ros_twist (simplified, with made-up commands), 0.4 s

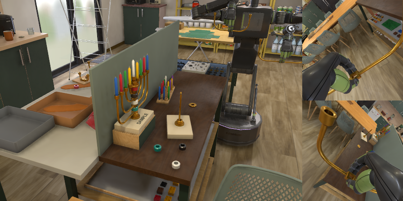R 455 -158 1170, -1 0 -100, 100 -4 -1, 15, tips 15 31 124, 23 61 125, 6 60 125, -10 43 56, -22 42 51. L 459 217 975, 2 -1 -100, -100 5 -2, 15, tips 14 -31 124, 22 -61 125, 5 -61 125, -10 -42 56, -22 -42 51. Base. Camera 2428 -158 1542, -86 -26 -45, -29 96 0

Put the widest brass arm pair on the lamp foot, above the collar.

right_twist: {linear: {x: -0.001, y: -0.005, z: 0.000}, angular: {x: 0.00, y: 0.00, z: 0.00}}
right_gripper: {position: 0.000}
right_thumb: {thumb_x: 0.000, thumb_y: 0.000, thumb_z: 0.000}
right_index: {index_x: 0.000, index_y: 0.000, index_z: 0.000}
right_middle: {middle_x: 0.000, middle_y: 0.000, middle_z: 0.000}
right_ring: {ring_x: 0.000, ring_y: 0.000, ring_z: 0.000}
right_little: {little_x: 0.000, little_y: 0.000, little_z: 0.000}
left_twist: {linear: {x: -0.001, y: -0.003, z: 0.001}, angular: {x: 0.00, y: 0.00, z: 0.00}}
left_gripper: {position: 0.000}
left_thumb: {thumb_x: 0.000, thumb_y: 0.000, thumb_z: 0.000}
left_index: {index_x: 0.000, index_y: 0.000, index_z: 0.000}
left_middle: {middle_x: 0.000, middle_y: 0.000, middle_z: 0.000}
left_ring: {ring_x: 0.000, ring_y: 0.000, ring_z: 0.000}
left_little: {little_x: 0.000, little_y: 0.000, little_z: 0.000}
cmd_vel: {linear: {x: 0.028, y: 0.026}, angular: {z: -0.043}}
